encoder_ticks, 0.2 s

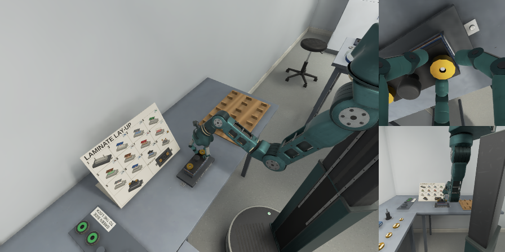R joints 40 14 98 18 -76 153, 439 -253 80, 0 0 -100, -98 20 0, 39, tips 0 -28 152, 23 13 152, -24 14 153. Torso joints 841. Base. Camera 547 385 934, -5 -69 -72, -100 8 -1
2498,2212,3158,2256,1180,3793,39,0,-28,152,23,13,152,-24,14,153,841,0,0,2048

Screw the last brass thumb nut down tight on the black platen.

2506,2217,3149,2285,1168,3746,34,0,-25,152,21,12,152,-20,11,153,841,0,0,2048
